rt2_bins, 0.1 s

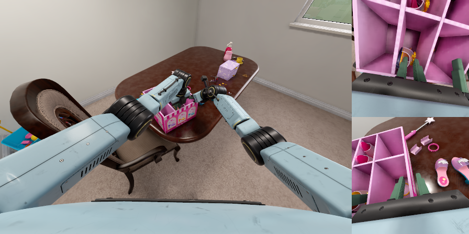R 687 -95 910, 63 44 -64, 59 -81 2, 30. L 589 0 906, 14 7 -99, 58 -81 2, 16. Camera 98 1 1401, 64 1 -77, 2 -100 0

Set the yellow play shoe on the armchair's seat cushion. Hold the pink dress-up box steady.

0 128 128 128 128 128 128 196 128 128 128 128 128 128 230
